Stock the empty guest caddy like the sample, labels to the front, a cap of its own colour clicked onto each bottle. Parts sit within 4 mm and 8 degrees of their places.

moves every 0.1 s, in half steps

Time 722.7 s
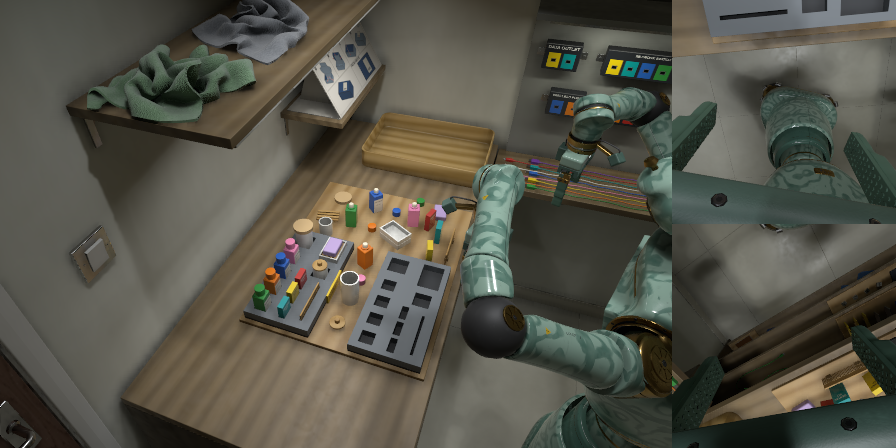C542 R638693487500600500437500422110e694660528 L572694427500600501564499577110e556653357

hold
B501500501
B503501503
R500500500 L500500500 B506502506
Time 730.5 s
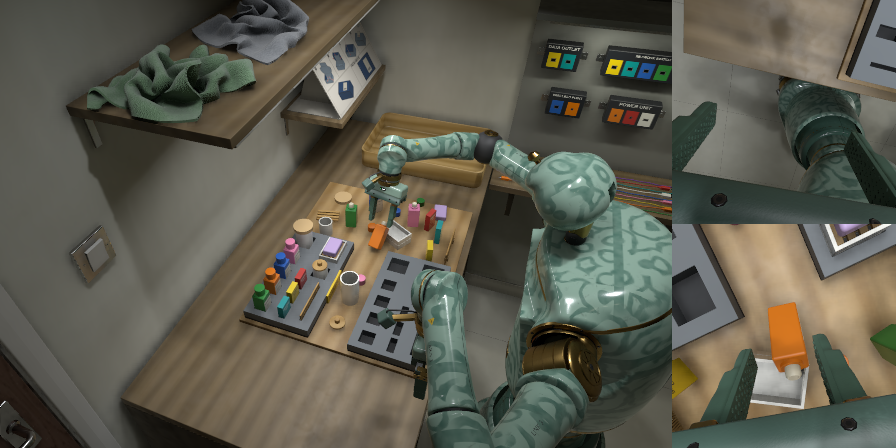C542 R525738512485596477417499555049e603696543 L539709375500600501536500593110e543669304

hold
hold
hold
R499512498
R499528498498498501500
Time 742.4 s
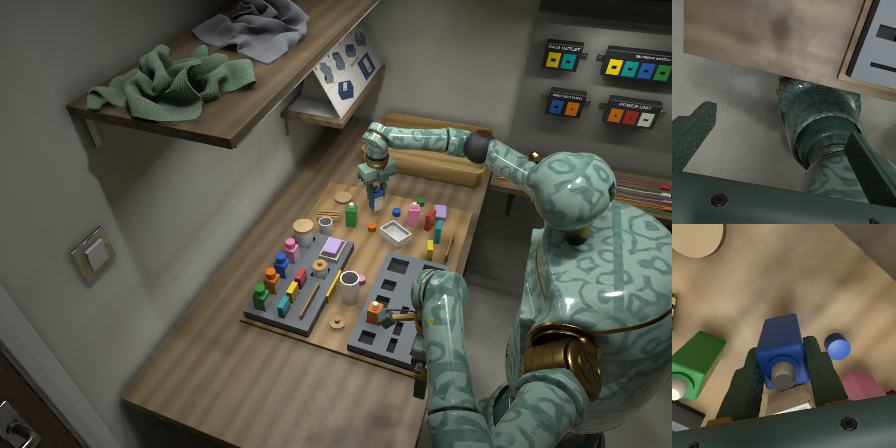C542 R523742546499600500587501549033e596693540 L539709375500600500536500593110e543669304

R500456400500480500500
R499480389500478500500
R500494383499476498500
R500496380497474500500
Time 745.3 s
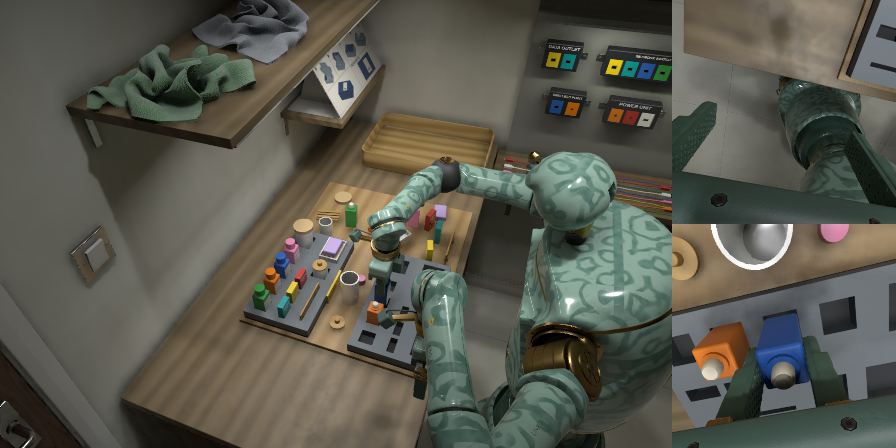C542 R524740451500600500536500593033e567694509 L539709375500600501536500593110e543669304

R502508499
R502510499
R501510502
R501510502
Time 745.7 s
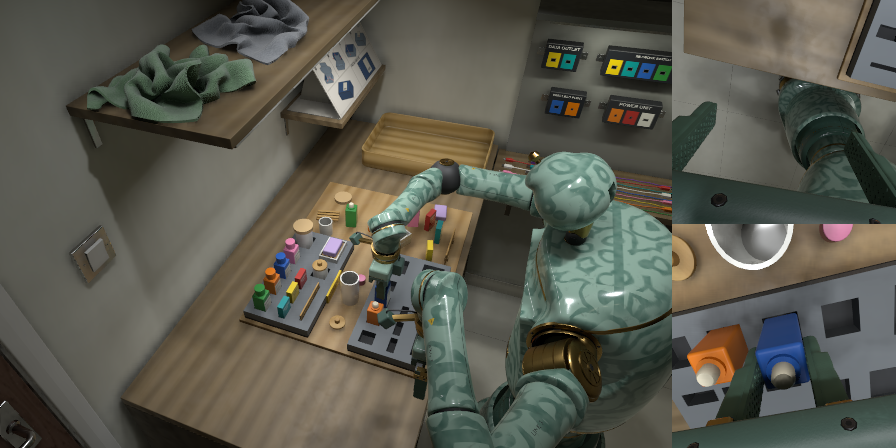C542 R524743451499600499536501593033e567696510 L539709375500600501536500593110e543669304

R502510499
R502510499
R502510499
R500510500
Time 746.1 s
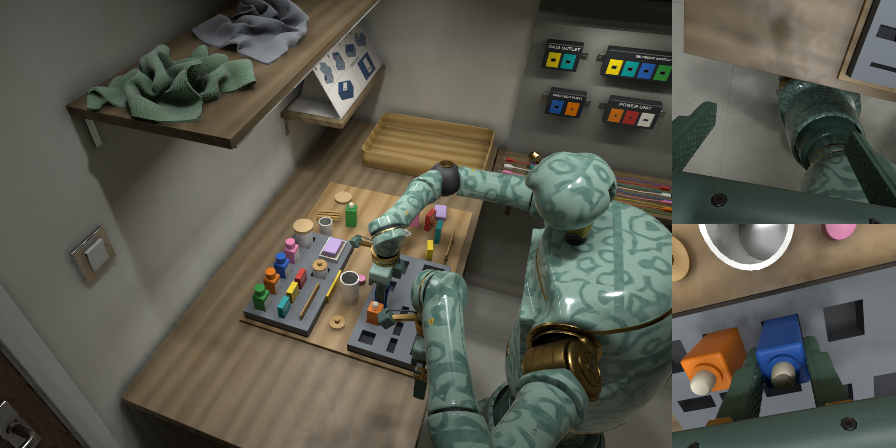C542 R524745451499600499536501593033e567698509 L539709375500600501536500593110e543669304

R500510500
R502510499
R503510500
R501506502
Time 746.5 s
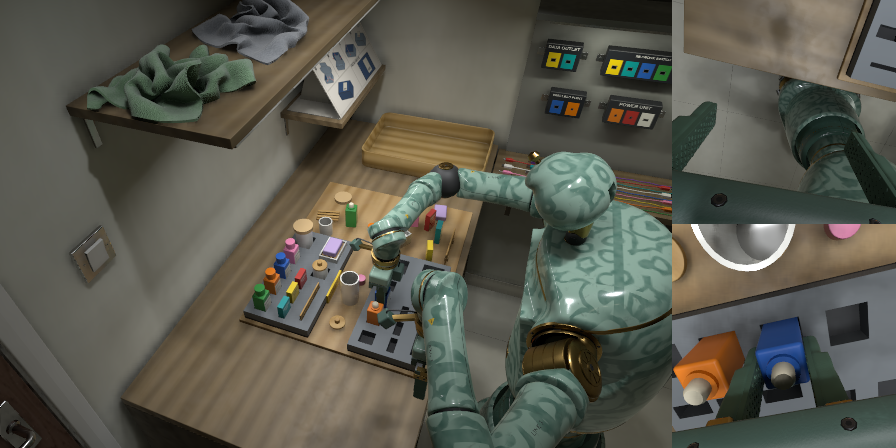C542 R524747451499600499536501593033e567699509 L539709375500600501536500593110e543669304

hold
R500498500
hold
hold
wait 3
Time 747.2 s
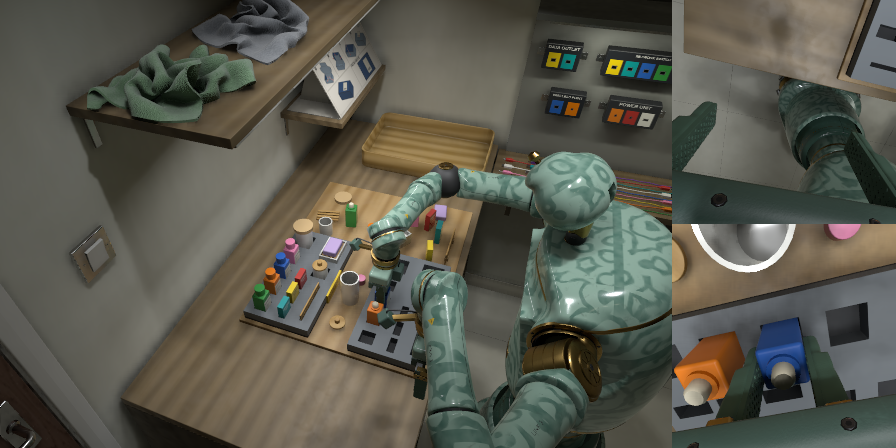C542 R524747451499600499536501593033e567699509 L539709375500600501536500593110e543669304

R500500500500500500511
hold
hold
hold
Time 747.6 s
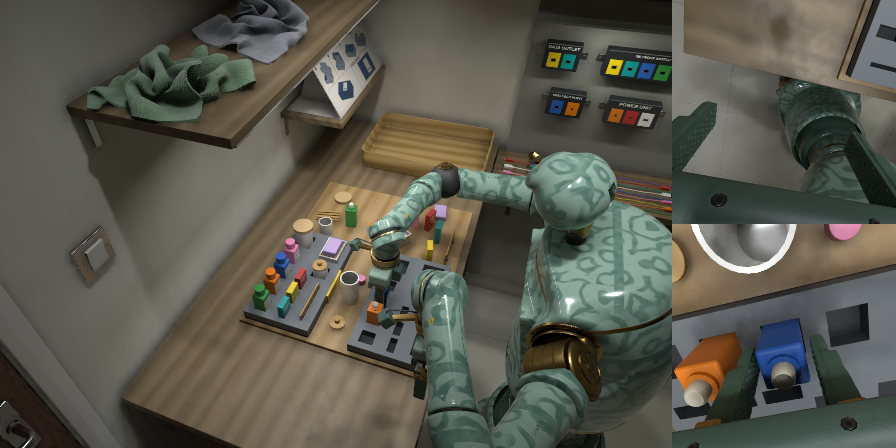C542 R523747451499600499536501593044e567699509 L539709375500600501536500593110e543669304

R503488500
R502468499
R502444506
R504426515
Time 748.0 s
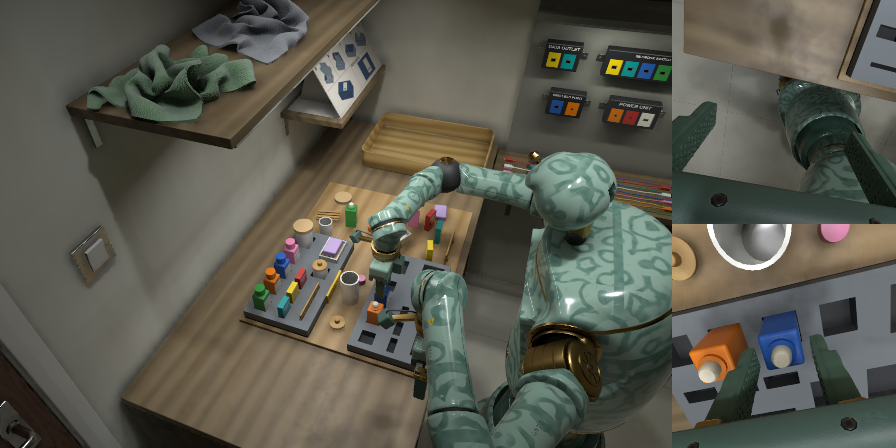C542 R524739452499600499536501593044e567695510 L539709375500600501536500593110e543669304

R512434534500496500500
R520456558500494500500
R529480582500492500503
R535492600500490497500
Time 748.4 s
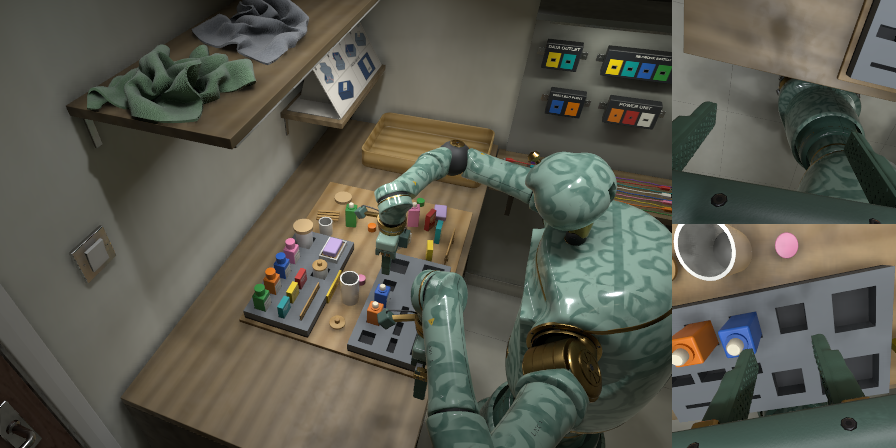C542 R529731466499600499531501595047e573688520 L539709375500600501536499593110e543669304

R539498607500490497500
R540498611502490499500
R541500613502488499500
R541500613502488499500e580502559
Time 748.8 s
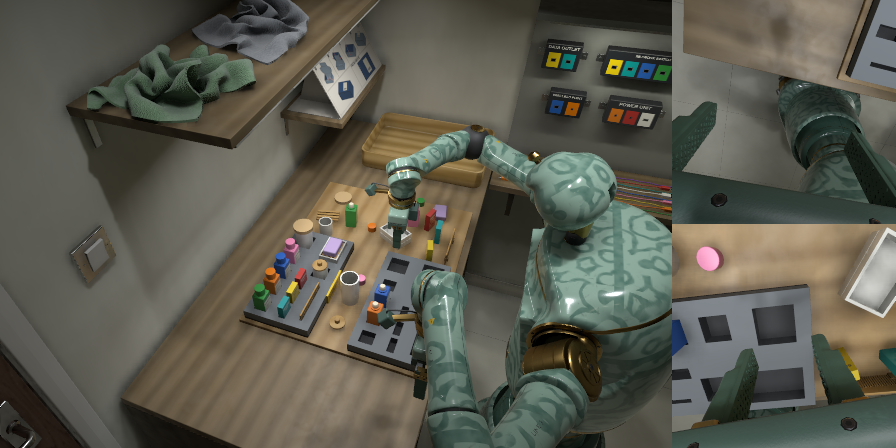C542 R537731490499600499523501597047e589686535 L539709375500600501536499593110e543669304

R541500613502488499503e582504552
R541500613502490499500e584494546
R540498611500490497500
R540498611500490497500
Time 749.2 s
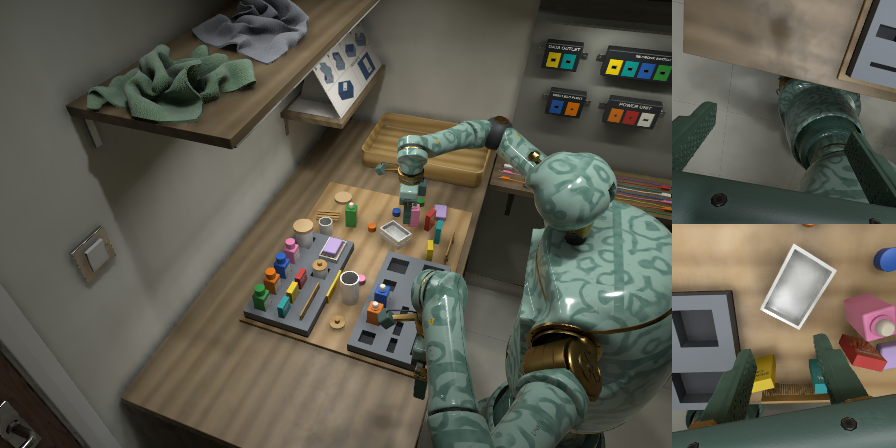C542 R545731514500600499515501599050e607686546 L539709375500600501536499593110e543669304

R537504606502490499500
R534510595502490499500
R528514577502492499500
R519518554
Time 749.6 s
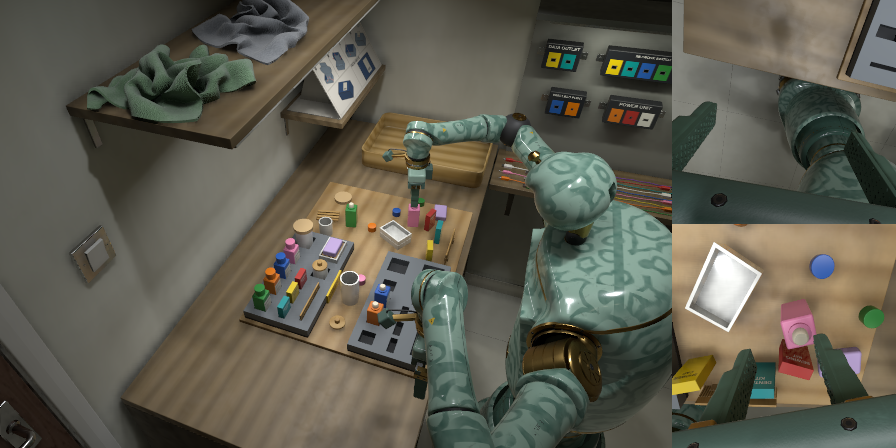C542 R551733533500600500509500600050e621686550 L539709375500600501536500593110e543669304

R511514530500498500500
hold
R501500502
hold
hold
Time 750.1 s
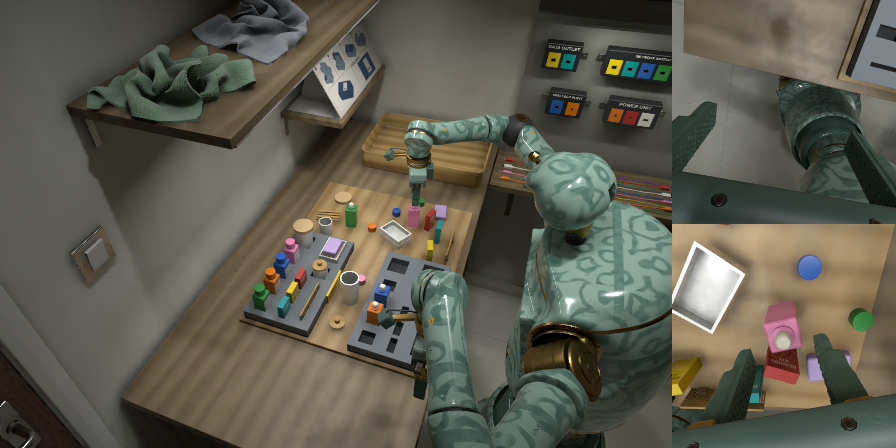C542 R552735535500600499508501600050e623687550 L539709375500600501536500593110e543669304

R502520499501500502500
R502540499
R502550499
R502550499
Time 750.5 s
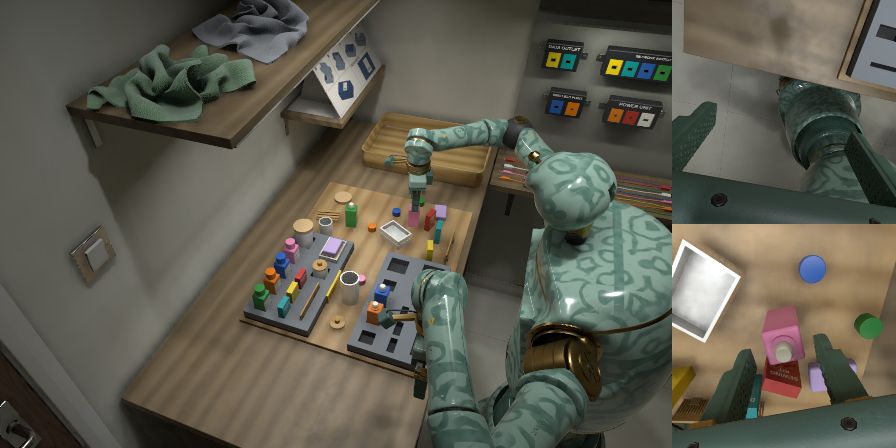C542 R552742535500600500508500600050e623690550 L539709375500600501536500593110e543669304

R502542499
R502530499
R500516500
R500506500498498501480
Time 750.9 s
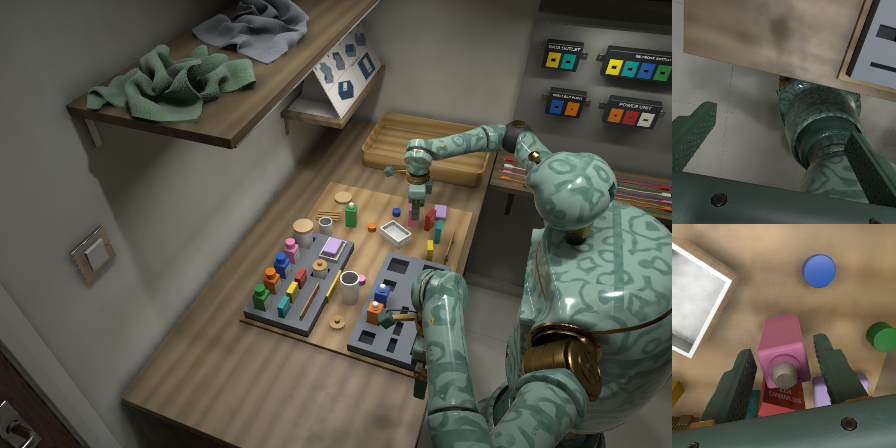C542 R552749535500600500508500600050e624693550 L539709375500600501536500593110e543669304

hold
R502500499500500500500
hold
R500496497500500500496
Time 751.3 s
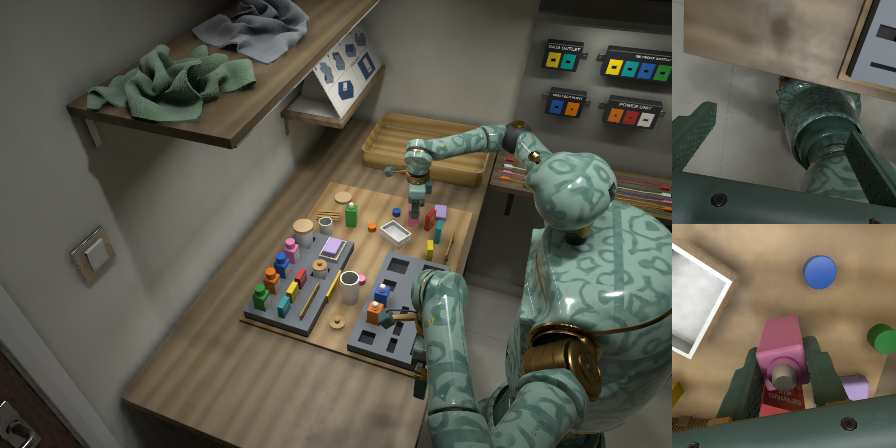C542 R552749535499600500508500600033e624693550 L539709375500600501536500593110e543669304

R497480487500502500500
R492458473500504500500
R480436449500506500500
R473424427500508500500
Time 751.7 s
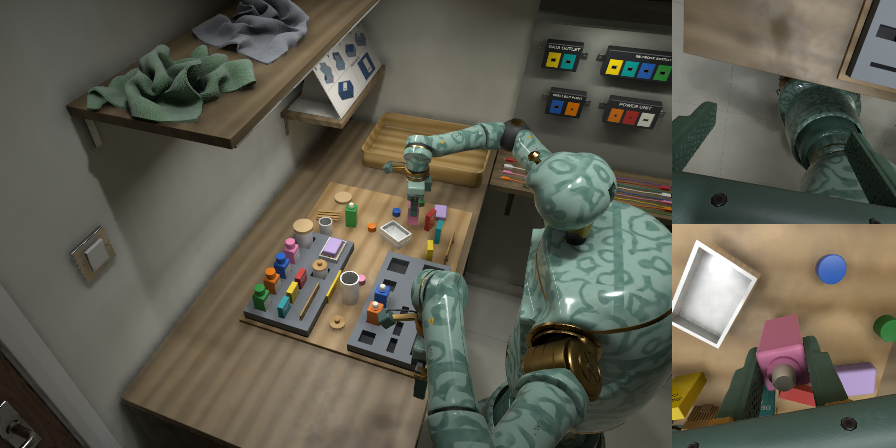C542 R550741529499600499510501599033e620690550 L539709375500600500536500593110e543669304

R468438408500510500500
R466460399500512500500
R464482393500512500500
R463492392500512500500
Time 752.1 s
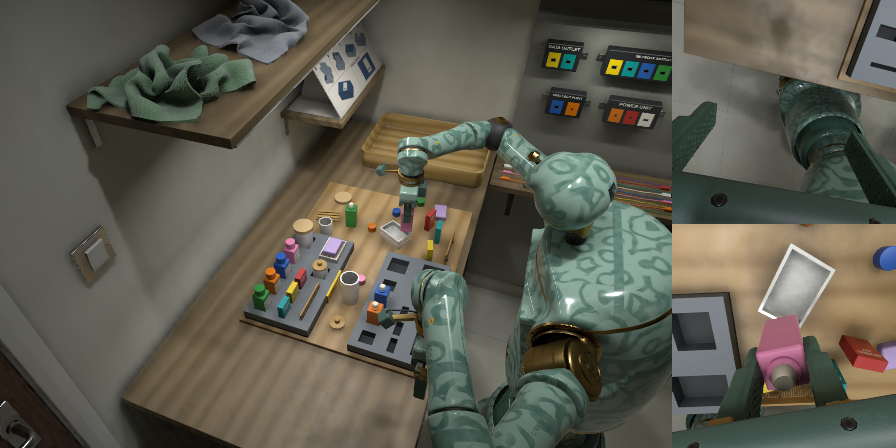C542 R543732508500600500519500598033e605687545 L539709375500600500536500593110e543669304

R463498392500512500500
R464500393498514501500
R464502393498514501500
R465506395498512501500
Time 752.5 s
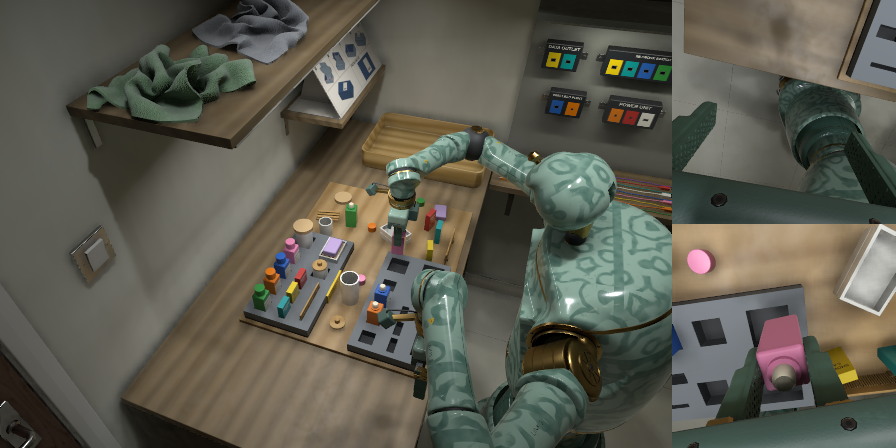C542 R535732485500600500528500596033e588688534 L539709375500600500536500593110e543669304

R467518404500510500500
R473532417501508502500
R481534441500506503500
R489528463498504501500
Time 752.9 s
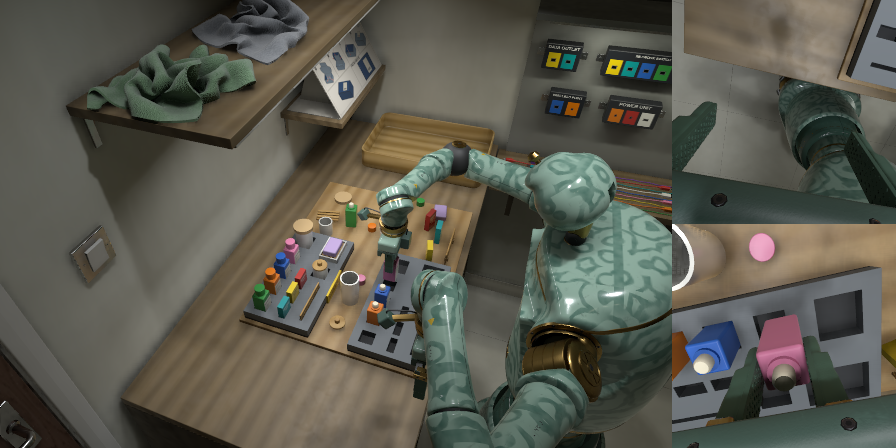C542 R529738467500600501534499594033e576692522 L538709375500600500536500593110e543669304

R495516484
hold
hold
hold
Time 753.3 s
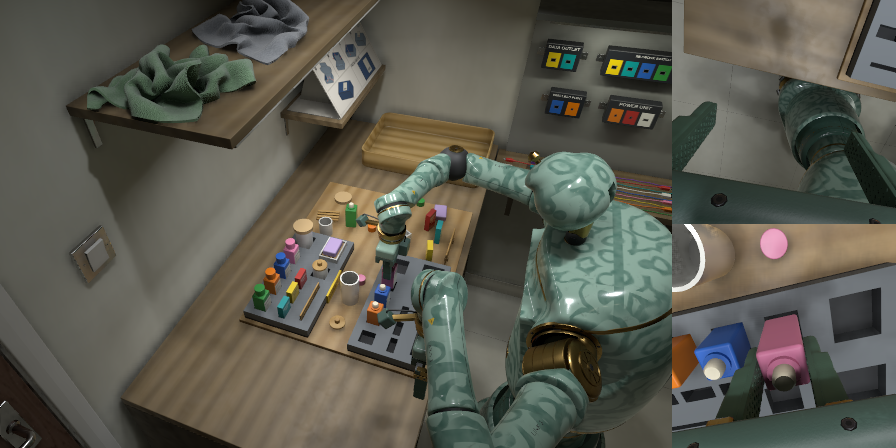C542 R529740465500600500535500594033e574693521 L539709375500600501536500593110e543669304

R503502500
R501504502498500501500
R501506502
R501508502
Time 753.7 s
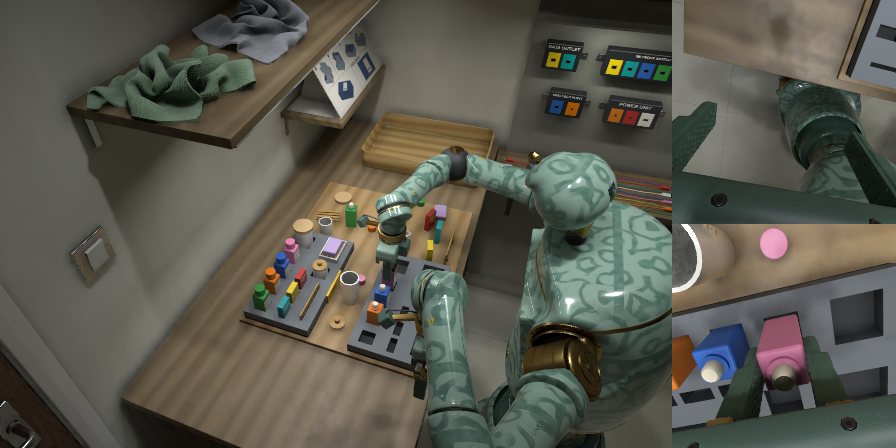C542 R529741465500600499535501594033e575694521 L539709375500600501536500593110e543669304

R502510499
R502510499
R500508500
R500508500
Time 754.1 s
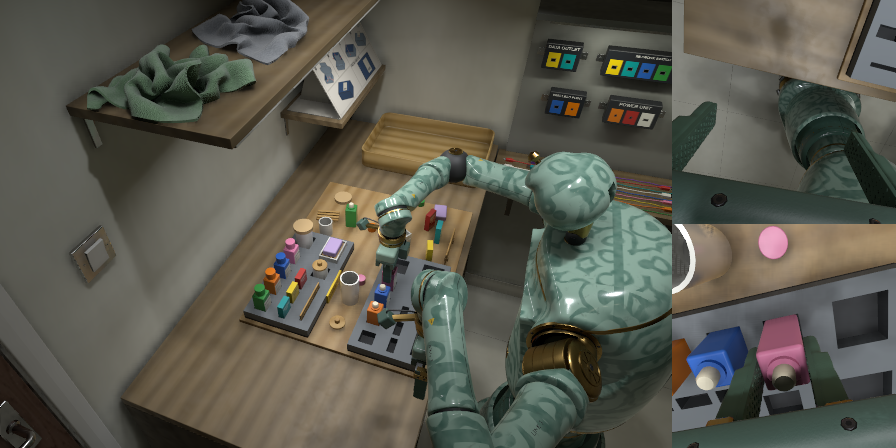C542 R529743465500600499535501594033e575696521 L539709375500600501536500593110e543669304

R500510500
R502510499
R503508500
R503508500
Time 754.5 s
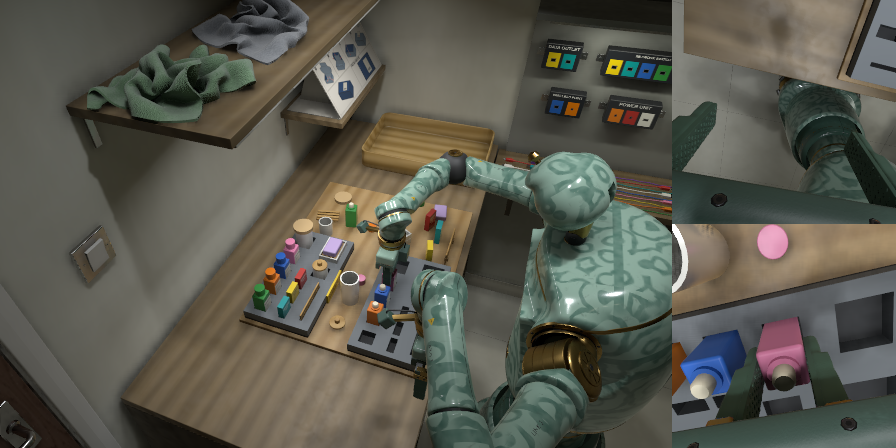C542 R529746465500600499535501594033e575697521 L539709375500600501536500593110e543669304

R500508500
R500508500
R502506499
hold
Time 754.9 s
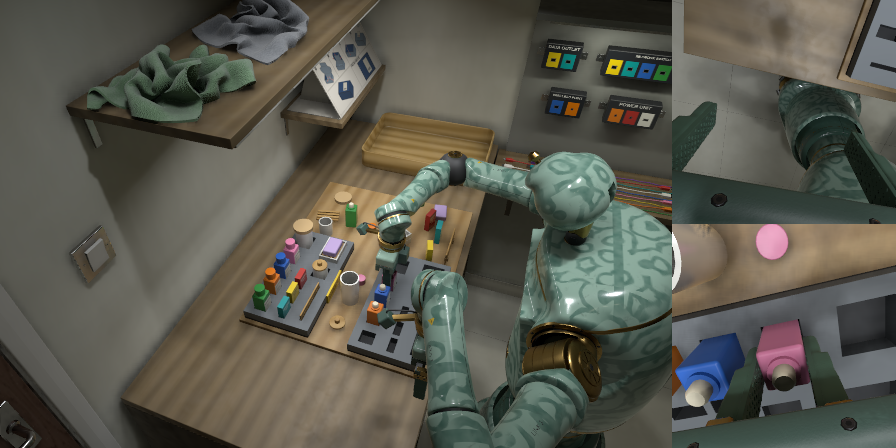C542 R529747465500600499535501594033e575698521 L539709375500600501536500593110e543669304

hold
R502502499500500500511
hold
hold
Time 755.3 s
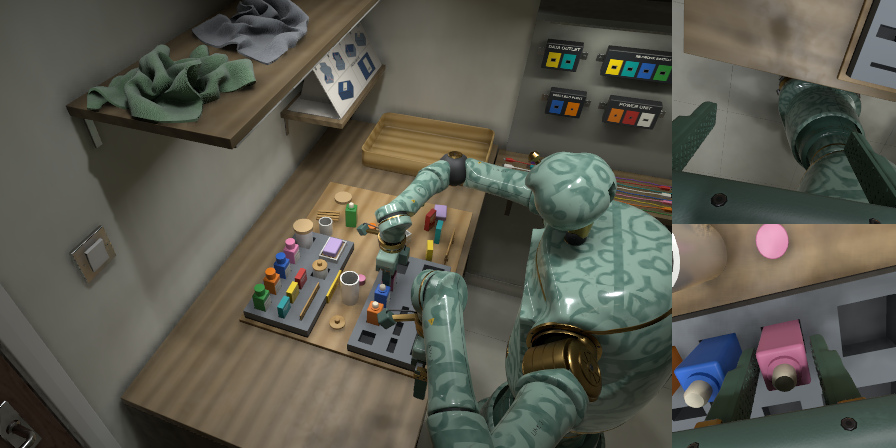C542 R529747465499600499535501594044e575698521 L539709375500600501536500593110e543669304

hold
R500488500
R500466500
R497444505
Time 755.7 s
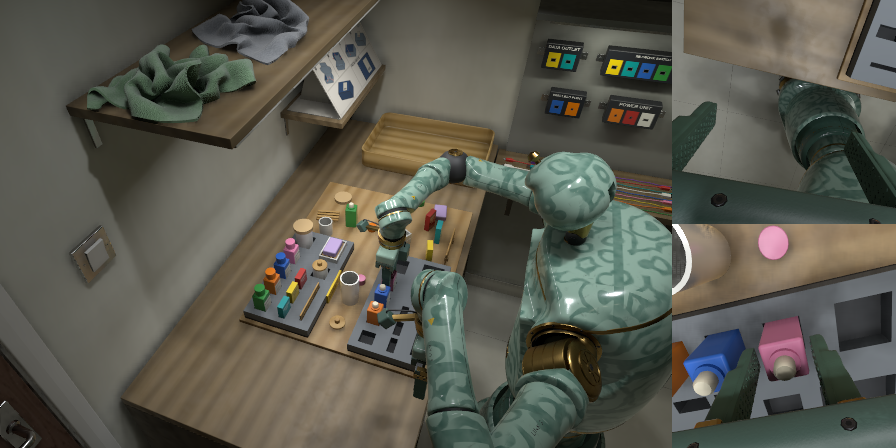C542 R528743465499600499535501594044e575696521 L539709375500600501536500593110e543669304

R496428514
R489434534500498500500
R482456558500494500500
R474480579502492499503
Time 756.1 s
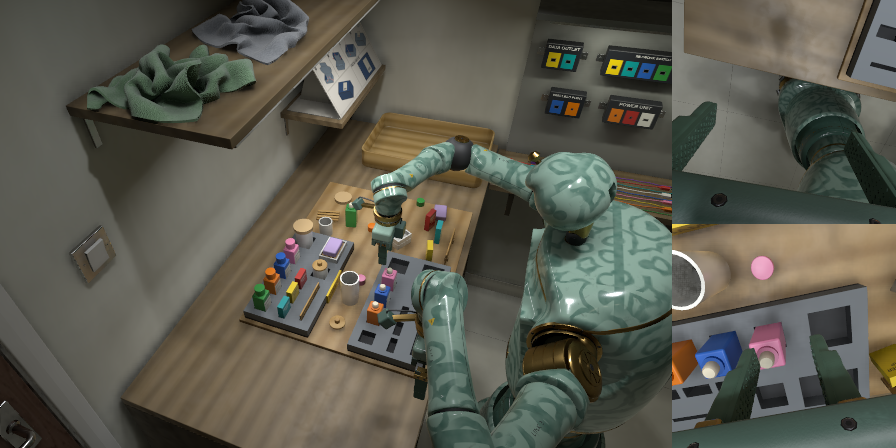C542 R525731474499600499533501595046e577688524 L539709375500600501536500593110e543669304

R467492597502492499500
R466498606500492500500
R464500610500490500500
R463500611502490499500
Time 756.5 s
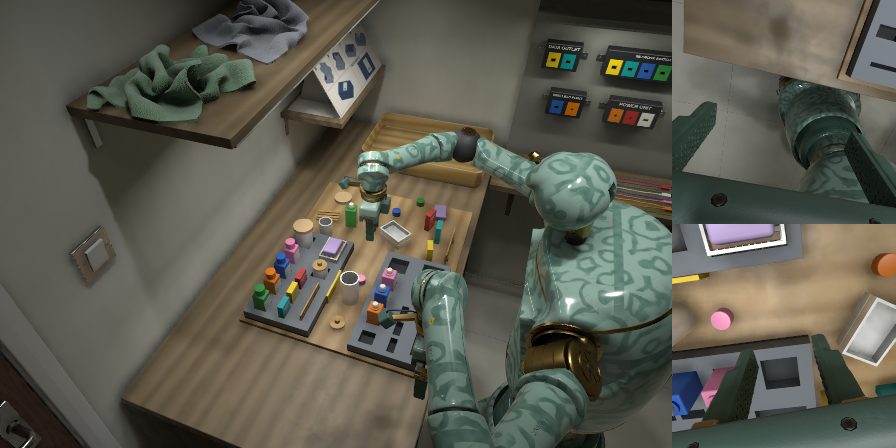C542 R518731494500600499527501596047e582684529 L539709375500600501536500593110e543669304

R463498611503490500500
R463498611503490500503
R464500610500490500500
R465504604501492502504
